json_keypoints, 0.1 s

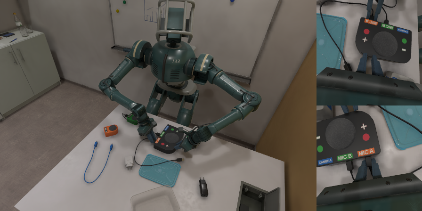R 424 70 24, 2 43 -90, 100 -5 0, 15. L 416 222 44, -3 -58 -82, -100 5 1, 15. Base. Camera 1086 403 907, -70 -32 -64, -44 90 3
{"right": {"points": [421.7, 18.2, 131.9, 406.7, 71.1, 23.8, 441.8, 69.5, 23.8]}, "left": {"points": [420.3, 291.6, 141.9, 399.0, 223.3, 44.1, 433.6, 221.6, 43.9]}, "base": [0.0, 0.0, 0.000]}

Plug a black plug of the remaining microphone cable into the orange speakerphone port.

{"right": {"points": [421.6, 19.4, 132.7, 414.5, 70.3, 23.8, 434.6, 69.4, 23.9]}, "left": {"points": [419.4, 289.2, 136.1, 398.5, 221.7, 37.6, 432.9, 220.1, 37.5]}, "base": [-0.1, 0.0, 0.000]}
